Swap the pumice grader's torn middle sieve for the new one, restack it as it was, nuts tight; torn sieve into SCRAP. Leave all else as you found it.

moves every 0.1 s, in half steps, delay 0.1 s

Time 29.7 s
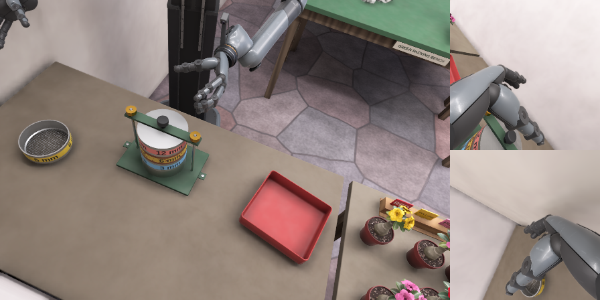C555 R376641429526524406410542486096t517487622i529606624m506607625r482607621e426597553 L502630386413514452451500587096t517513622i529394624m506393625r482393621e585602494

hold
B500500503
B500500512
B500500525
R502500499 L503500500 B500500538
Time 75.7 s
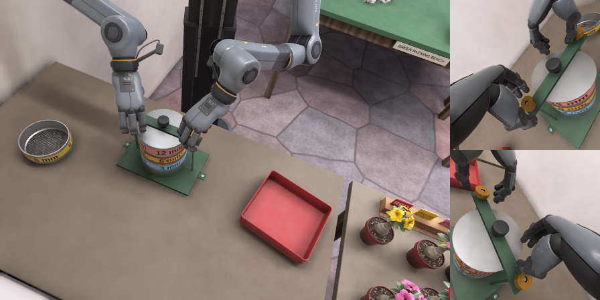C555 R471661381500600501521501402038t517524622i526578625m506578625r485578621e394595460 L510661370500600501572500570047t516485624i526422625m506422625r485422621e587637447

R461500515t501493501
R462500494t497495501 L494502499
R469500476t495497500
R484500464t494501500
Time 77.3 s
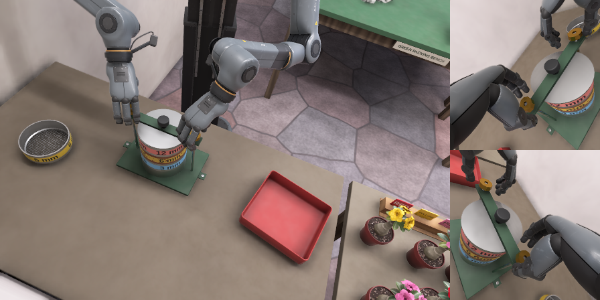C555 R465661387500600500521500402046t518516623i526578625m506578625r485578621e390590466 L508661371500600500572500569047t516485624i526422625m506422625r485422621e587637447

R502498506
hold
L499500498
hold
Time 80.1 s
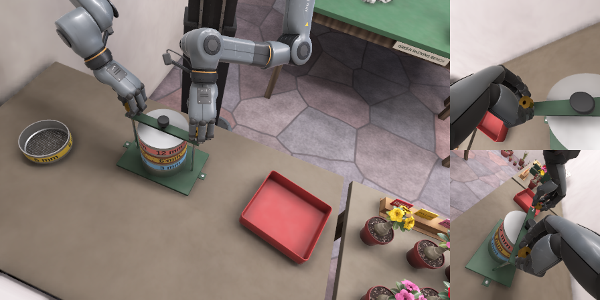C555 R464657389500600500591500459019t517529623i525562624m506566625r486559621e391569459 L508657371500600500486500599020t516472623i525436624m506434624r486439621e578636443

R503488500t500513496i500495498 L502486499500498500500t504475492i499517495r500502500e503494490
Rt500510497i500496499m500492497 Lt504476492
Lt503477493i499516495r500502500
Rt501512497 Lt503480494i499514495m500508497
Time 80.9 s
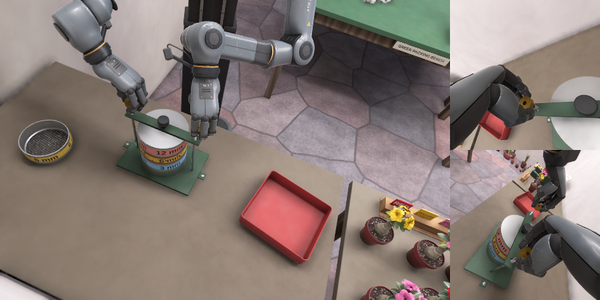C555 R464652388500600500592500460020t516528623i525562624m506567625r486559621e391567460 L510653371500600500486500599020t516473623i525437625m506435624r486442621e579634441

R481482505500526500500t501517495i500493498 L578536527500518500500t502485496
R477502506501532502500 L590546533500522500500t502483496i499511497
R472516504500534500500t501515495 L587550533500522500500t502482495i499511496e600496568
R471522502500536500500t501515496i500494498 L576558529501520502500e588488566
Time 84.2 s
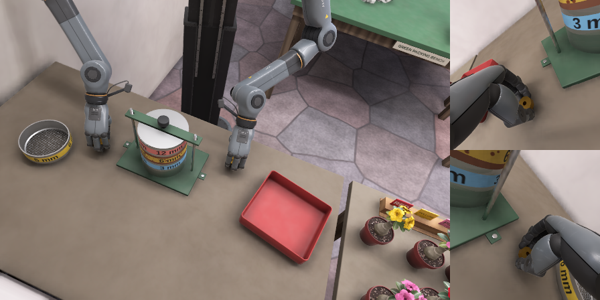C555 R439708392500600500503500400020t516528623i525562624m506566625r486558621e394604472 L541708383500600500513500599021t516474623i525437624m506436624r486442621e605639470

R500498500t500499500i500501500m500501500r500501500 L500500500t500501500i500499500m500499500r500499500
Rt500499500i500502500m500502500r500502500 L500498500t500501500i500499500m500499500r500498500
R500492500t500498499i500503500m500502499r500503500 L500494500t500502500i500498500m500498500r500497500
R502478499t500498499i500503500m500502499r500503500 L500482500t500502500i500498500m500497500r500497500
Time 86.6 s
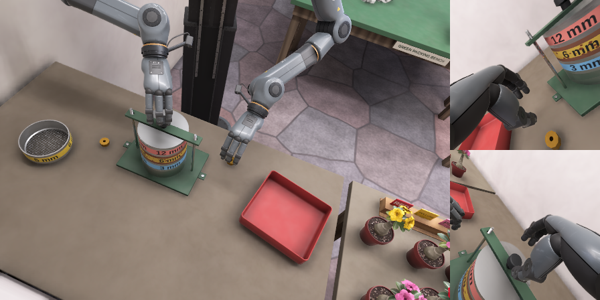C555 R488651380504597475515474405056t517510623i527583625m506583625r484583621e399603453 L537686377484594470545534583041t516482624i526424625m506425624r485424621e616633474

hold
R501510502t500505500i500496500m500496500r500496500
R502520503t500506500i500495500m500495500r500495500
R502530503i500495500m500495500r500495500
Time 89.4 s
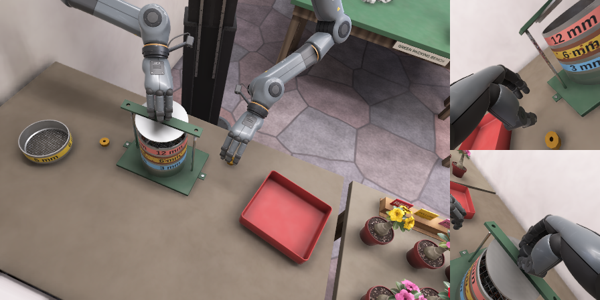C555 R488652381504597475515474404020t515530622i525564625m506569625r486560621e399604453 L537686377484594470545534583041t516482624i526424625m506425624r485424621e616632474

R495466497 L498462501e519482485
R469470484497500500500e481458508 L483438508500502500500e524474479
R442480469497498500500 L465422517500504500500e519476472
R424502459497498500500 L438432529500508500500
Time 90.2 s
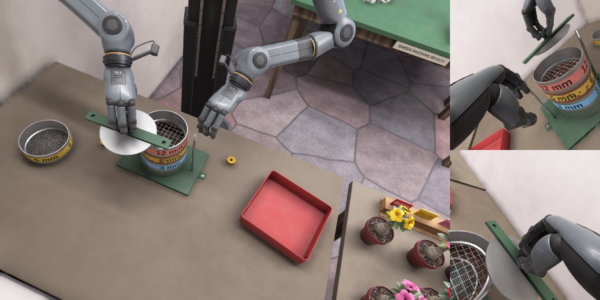C555 R465653367505596472517471406020t516530622i525564625m506569625r486560621e392591460 L516666385481594471552534578041t516482624i526424625m506425624r485424621e616630465

R417532453494498499500 L414476540500512500500
R417534453496498501500e500506503 L435482531500510500500e464512475
R417532453496498501500e503512498 L459488520500506500500e478506482
R419534452496498501500e506524498 L482494509e488504492
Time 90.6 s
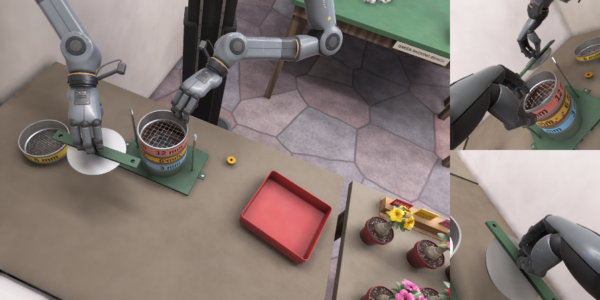C555 R447662356506595469519468407020t516530622i525564625m506569625r486560621e392591462 L499662392479594473558534574041t516482624i526424625m506425624r485424621e606635459

R423534454t508535484e511534494 L495498504
R432542462497500500500e516546495
R442552469494500499500e522558495
R460560478e528566493
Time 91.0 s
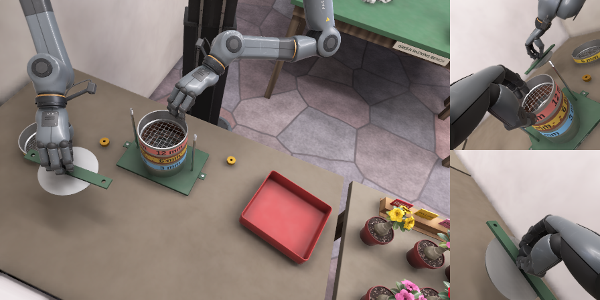C555 R431672346507594467520466408020t517530622i525564625m506568625r486560621e394598461 L497661393479594473559534573041t516482624i526424625m506425624r485424621e604635458

R476566489
R489566496
R497564500
R501560502
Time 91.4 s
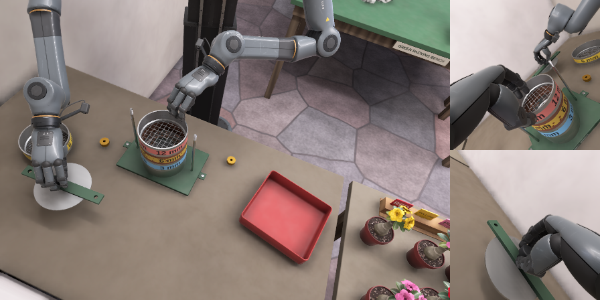C555 R426687343507594466520466408020t518530622i525564625m506568625r486560621e401613461 L497661393479594473559534573041t516482624i526424625m506425624r485424621e604635458

R501558502
R500546503
R500532503
R500518500
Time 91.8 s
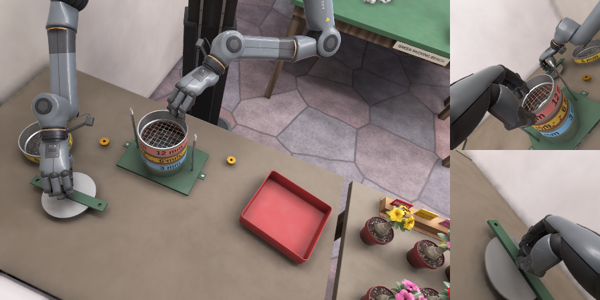C555 R426700343507594466519465408020t518530622i525564625m506568625r486560621e410624461 L497661393479594473559534573041t516482624i526424625m506425624r485424621e604635458

R501512502
hold
R501498502
R501496502
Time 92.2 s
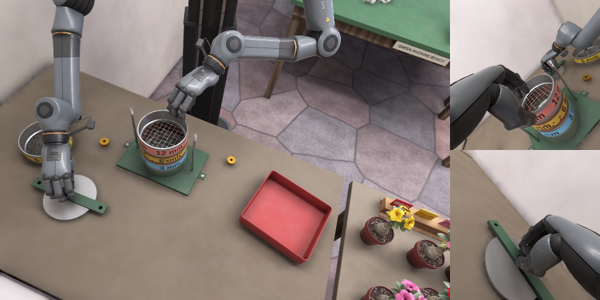C555 R426703343506594466520465408020t518530622i525564625m506568625r486560621e413627460 L497661393479594473559534573041t516482624i526424625m506425624r485424621e604635458

hold
Rt505535485m500484493
hold
R501494502
L502498503
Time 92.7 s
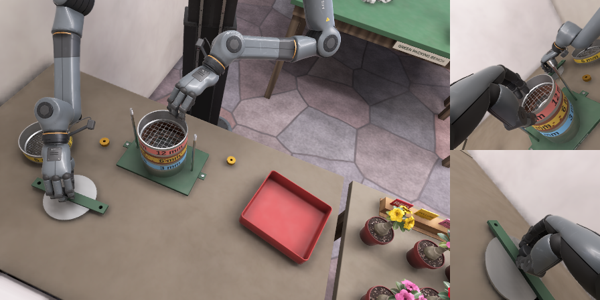C555 R426703343506594466519465408020t517529623i525564625m506568625r486560621e413627460 L497661393479594473559534573041t516482624i526424625m506425624r485424621e604635458

R501494502
hold
hold
hold
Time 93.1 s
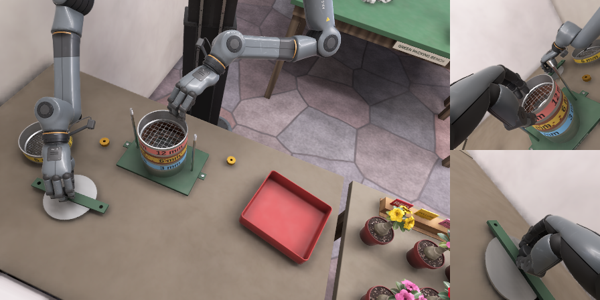C555 R426702343507594466519465408020t517529623i525564625m506568625r486560621e413627460 L498661393479594473559534573041t516482624i526424625m506425624r485424621e604635458

R500498500t503519495i499487496m500491497 L500514503t500493500i499505500m500505500r500505500
Rt501500500i500499500m500499500 L498528504
Rt500499500i500501500m500501500r500501500 L498542504i499506500m500505500r500505500
R501494502t500499500i500501500m500502500r500502500 L500550503t500495500i499506500m500505500r500505500
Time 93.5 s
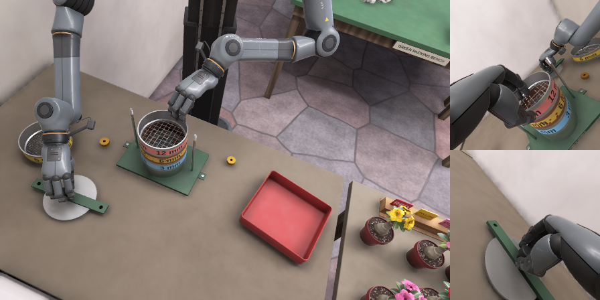C555 R426702343506594466519465408023t517527623i525565625m506569626r486560621e413627460 L497665393479594473559534573031t516477624i526429625m506429624r485428621e604636459

R501494502t500500499i500502499m500502499r500503500 L500544503498500501500t500496500i499506500m500505500r500505500
R500492503t500499499i500503499m500503499r500504500 L501528502t500496500i499506500m500505500r500506500
R500480503t500494500i501509500m500507500r499511500 L501514502t500496500i499506500m500505500r500506500
R499468506t500492500i501509500m500506500r499511500 Lt500495500i499506500m500505500r500501500
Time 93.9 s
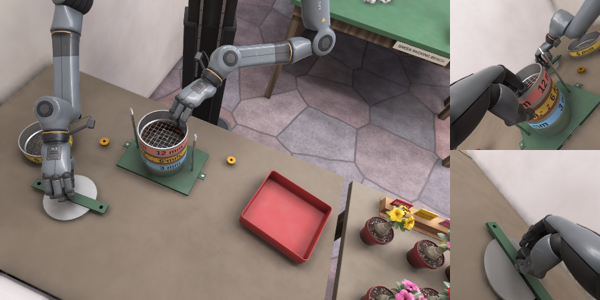C555 R426701343507594466519465408029t517524623i525568624m506572625r486563621e413626460 L497674394478594473559535573020t517472624i525436625m506435624r486434621e603638464

R492466529502510499500m500503499r499511500 Lt500495500i499506500m500505500
R485468555502520499500t500497500m500500499 Lt500495500i499506500m500505500
R479476576503528500500 Lt500495500i499507500m500505500
R474484587503534500500 Lt500495500i499507499m500505500
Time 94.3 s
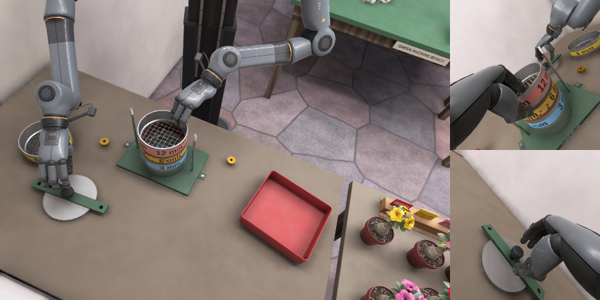C555 R424693351503594466509466406042t517517623i526576625m506576624r485576621e406622468 L497674394478594473559535573008t517467624i524443625m506441625r486434621e602638464

R473490591500536500500 Lt500495500i500502499m500505500
R473492591500536500500e504502589 Lt500495500i500502499m500500499
R473492591503536500500 Lt500499499i500503499m500501499r500501500
R471492589503536500500 Lt502485494i499512496m500505498r500503499
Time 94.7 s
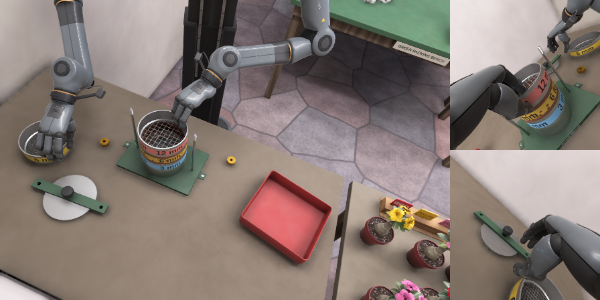C555 R416691371494594467483467407042t517517623i526576625m506576624r485576621e404621488 L497674394478594473559535573002t517462624i524444625m506443625r486434621e602638464

R473494591502536499500 L500496500t504471486i498521491m500511496r500505498
R471494589502536499500 L500490500t506461478i498525487m500513494r501507498
R473494585503534500500e519490566 L500482500r500505498
R476498576503530500500e518490555 L500474500t507462478i498524487
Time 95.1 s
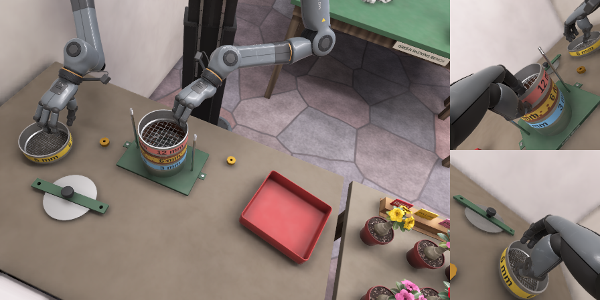C555 R410689391487595471459468415042t517517623i526576625m506576624r485576621e407620506 L497673394479594473559534573000t516461623i524447625m506446624r486436621e602638463

R483512549501520502500e519500533 L500470500r500505499
R493524523501510502500 L500474500r500504499
R496518508 L500482500
L502492499
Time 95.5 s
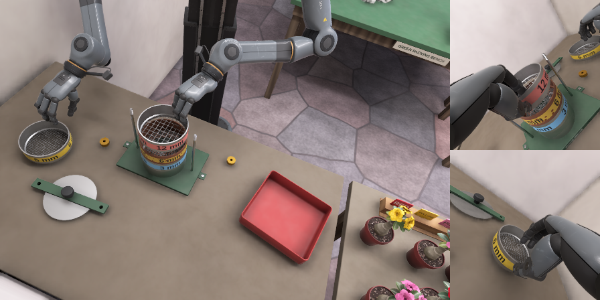C555 R406691400483595474448469420042t517517623i526576625m506576624r485576621e411620514 L497668394479594473559534573000t516460623i524447625m506446624r486436621e603637462

hold
hold
R500514500t500503500i500498500m500498500r500497500 L501480502e504494489
R500530497t500505500i500495500m500496500r500495500 L499458498
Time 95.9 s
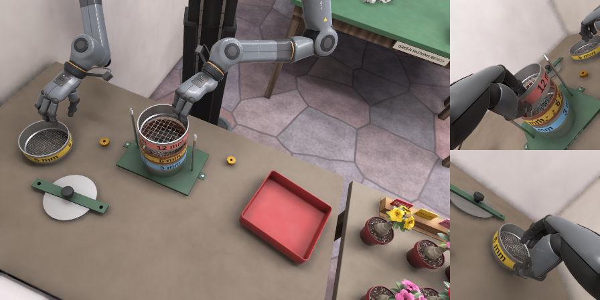C555 R406692400483595474448469420042t517517623i526576625m506576624r485576621e411620514 L497667394479594473559534573000t516460623i524447625m506446624r486436621e603637461

R500544497499500498500m500496500 L492436483
R499552498t500504500i500496500m500496500r500495500 L484424464
R498544501i500496500m500496500r500495500 L479444435498498501500
R500528500t500503500i500496500m500496500r500495500 L482476410498496501500
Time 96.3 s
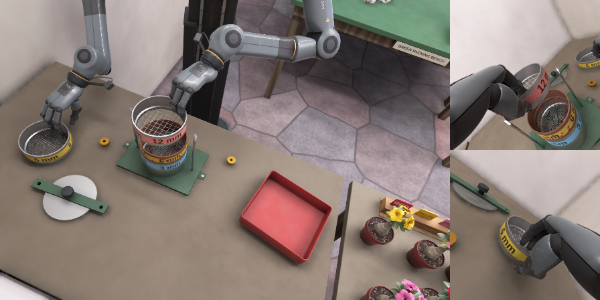C555 R406702399483595474448469420032t517522623i526570625m506571624r485570621e415625512 L495653388478594473558535573000t516460623i524447625m506446624r486436621e602634453

R500516500i500496500m500496500r500495500 L508502404500494503500e486480457
Rt500503500i500496500m500496500r500495500 L542516408500492503500e511478476
Rt500503500i500496500m500496500r500495500 L567524417498490501500
Rt500503500i500496500m500496500r500495500 L576524425497490502500
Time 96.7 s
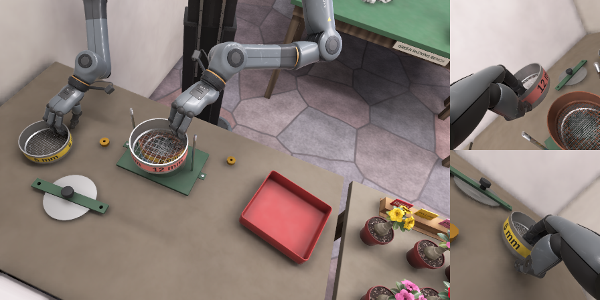C555 R406705399483595474448469420024t517525623i525565625m506566624r486564621e417627511 L499655367480594473555534577000t516460623i524447625m506446624r486436621e599630444

Rt500503500i500495500m500496500r500495500 L577524426497490502500
Rt499503500i500495500m500496500r500495500 L574528426498490501500
Rt499504500i500495500m500496500r500495500 L568536431498490501500
Ri500495500m500496500r500495500 L560546440498492501500
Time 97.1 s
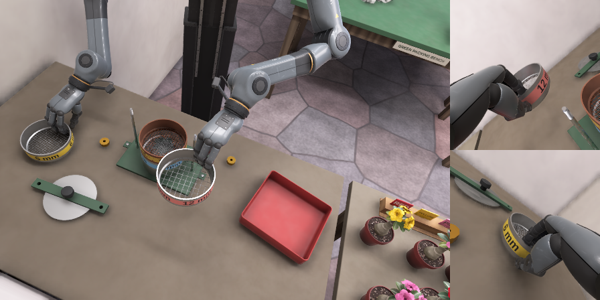C555 R406705399483595474448469420015t517529623i525560625m506561624r486559621e417627511 L516662351481594471548535580000t516460623i524447625m506446624r486436621e604627443

Rt500504500i500495500m500496500r501494500 L546558455498494501500
Rt500504500i500495500m500495500 L534566468498494501500
Rt500499500i500495500m500495500r500499499 L519570482
Rm500495500r500500499 L508572491
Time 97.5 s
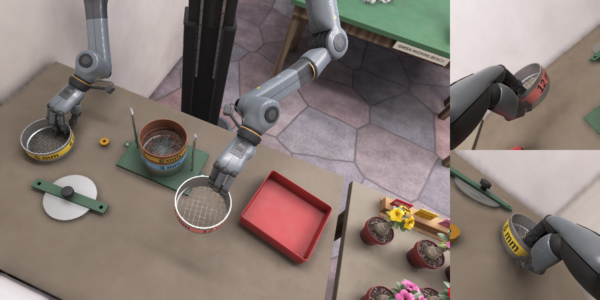C555 R407705399483595474448469420007t517532624i524554625m506556624r487554622e417627511 L526676341482594470544535583000t516460623i524447625m506446624r486436621e603628443

R498496501t501507498i500496498m500499499r500498499 L503572498
R498490501t503524492i499488494m500496497r500497499 L500570500
R501484502t504531487i499485492m500494496r500496498 L500568500
R501478502t503527489r500495498e487486503 L501564502
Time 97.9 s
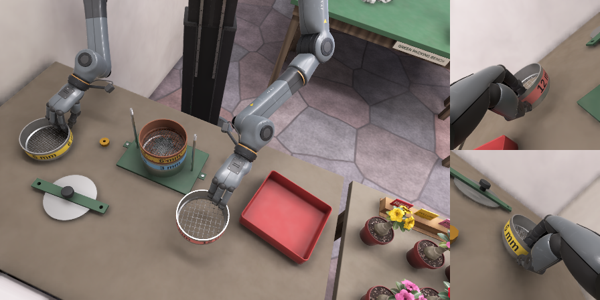C555 R406703399484595474448469420000t517536622i524551624m506552623r487554621e416627511 L526692340482594470545535582000t516460623i524447625m506446624r486436621e595633446

R500472500i499484492 L501552502t508463478m500512493r500505499
R500472500t503526488i499482491 L500536503
R500480500t504530486i498480490m500495498r501493497 L501524502
Rt505533483i498478488m500494497 L501516502498498501500
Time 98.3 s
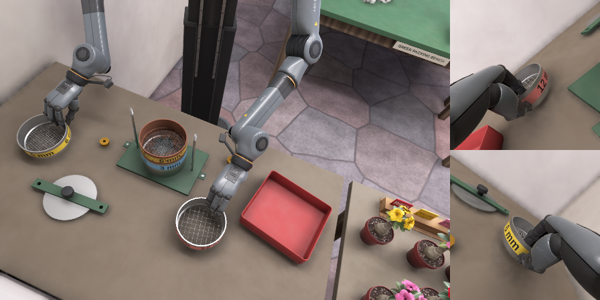C555 R406699399484595474448470420000t517537622i524551624m506551622r487554621e414624512 L526703341482594470545534582000t517460623i524447625m506446624r486437621e588637447

R501496502t505535481i498477487m500493496r501492496 L500508503
hold
Rt505534482
hold
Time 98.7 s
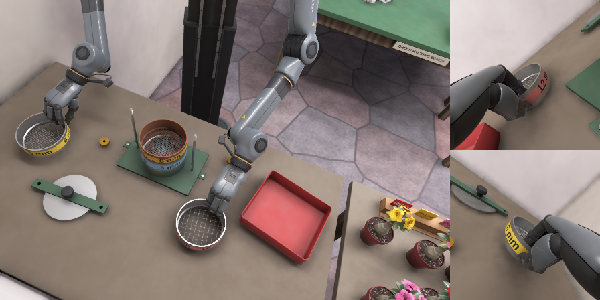C555 R406698400484595474448470420000t517537622i524551624m506550622r487553621e414623512 L526705341482594470544535583000t517460623i524447625m506446624r486437621e585638448

R503496500 L502500499500500500500t506471486i498519491m500509496
R511490501498496501500 Lt502490497i499507498m500503499r500501500
R523482500500488503500 Lt500501500i500499500m500499500r500499500
R541468500500478503500 Lt500501500i500499500m500499500r500498500
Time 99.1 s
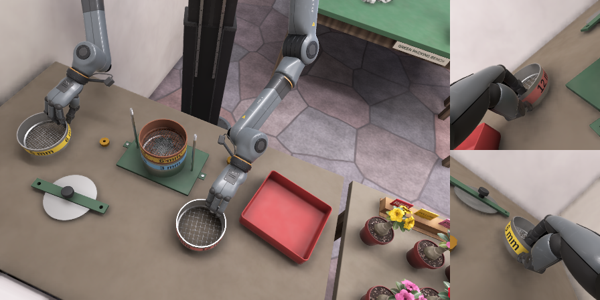C555 R408697400484595474450469419000t517537622i524551624m506550622r487553621e413623513 L526705340483594470544534583000t517461623i524446625m506445625r486437621e585637447

R558456502500470503500 L501500502t500501499i500499499m500498499r500498500
R568448502498464501500e468456508 L501496502t500502499i500498499m500498499r500497500
R570448501498464501500 L501492502t500505500i501493500m500494500r500495500
R568450502500464500500 L500480500t500512500i501487499m500489500r499490500
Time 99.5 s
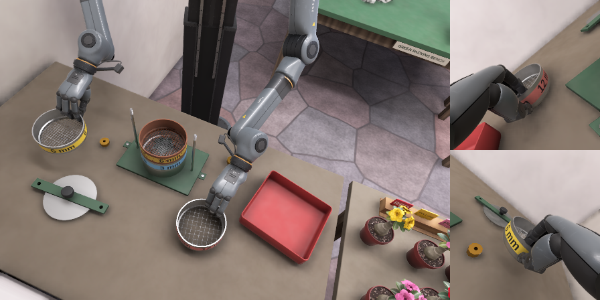C555 R421687400489595471471469410000t517537622i524551624m506550622r487553621e408616515 L527704341482594470544535583004t517464623i524443625m506443624r486434621e585638448

R562452501500466500500 L500464500t500515501i501484500m500485501r499486500
R547464501498474501500 L502436499t500514501i501486500m500486501r499487500e548478487
R530476502498484501500 L501412502m500491500r499492500
R514488502 L497400510500502500500r500498500
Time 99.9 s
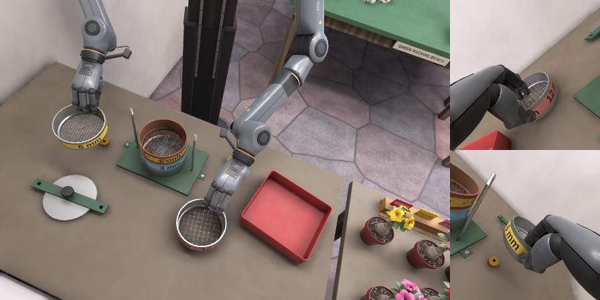C555 R432679400496595469491469405000t517537622i524551624m506550622r487553621e402607514 L527693340482594470544535583036t517479624i526426625m506427625r484419621e592635447

R504494499500498500500 L491398517i500499500r500502500
L485402530500504500500r500504500
L478408540502504499500r500505500
L471418554502506499500r500504500
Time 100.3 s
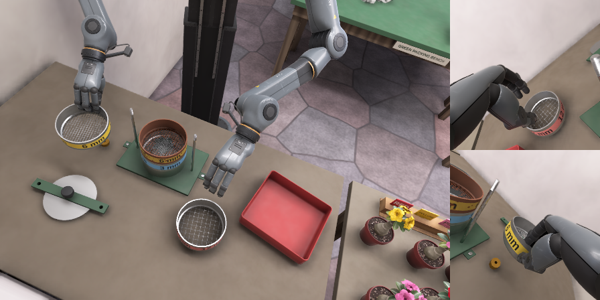C555 R433678400496595470493470405000t517537622i524551624m506550622r487553621e401606513 L524671345482594470546535582041t516482624i526424625m506424624r485421621e603629445

L465430566500508500500
L461446577500508500500e517496512
L456458583500508500500r500501500e511502514
L454468587500508500500e502510516
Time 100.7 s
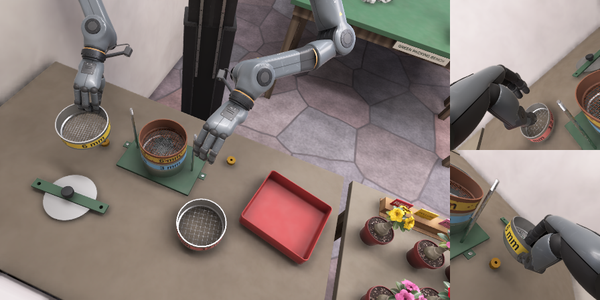C555 R433678400496595470493470405000t517537622i524551624m506550622r487553621e401606513 L516657360481594471550535579041t516482624i526424625m506424624r485424621e609626447

L453478589500508500500
L451480590500510500500
L453486591502510499500
L455512584502508499500
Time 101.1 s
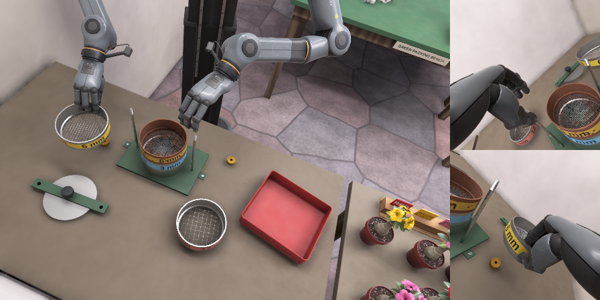C555 R433678400496595470493470405000t517537622i524551624m506550622r487553621e401606513 L505652380479594472555535576041t516482624i526424625m506424624r485424621e608630451

L459540574500508500500
L475568546e487522536
Rt504534483i498476487 L491584520e492516532
L498570507
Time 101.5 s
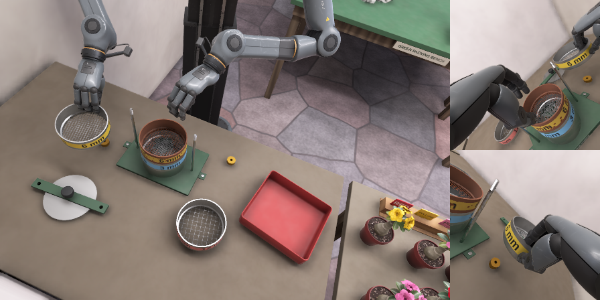C555 R433678400496595470493470405000t517537622i524551624m506550622r487553621e401606513 L497662393478594473558535573041t516482624i526424625m506424624r485424621e604635458

L501546502
L500522500
L500506500
hold
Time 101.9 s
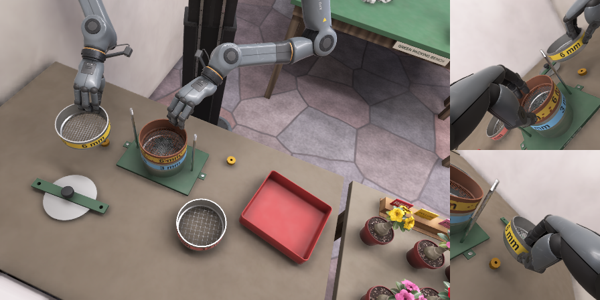C555 R433678400496595470493470405000t517537622i524551624m506550622r487553621e401606513 L497671394478594473558535573041t516482624i526424625m506424624r485424621e603638462

hold
hold
hold
L502498499
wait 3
L501514502t500494500i500505500m500504500r500505500
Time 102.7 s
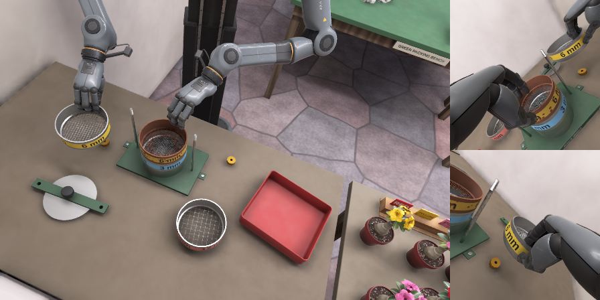C555 R433678400496595470493470405000t517537622i524551624m506550622r487553621e401606513 L497671393478594473558535573041t516482624i526424625m506424624r485424621e603638462

L501530502
L500542503i500505500m500504500r500505500
L500548503t500495500i500505500m500504500r500505500
L500542500t500495500i500505500m500504500r500505500
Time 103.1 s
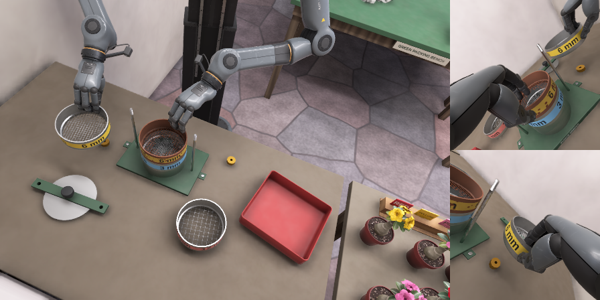C555 R433678400496595470493470405000t517537622i524551624m506550622r487553621e401606513 L497677394478594473558535573031t516477624i526429625m506428624r485429621e602639465

L502528499t500495500i500505500m500504500r500505500
L501514502t500495500i500505500m500504500r500505500
L501504502t500495500i500505500m500504500r500501500
Lt500495500i500505500m500504500
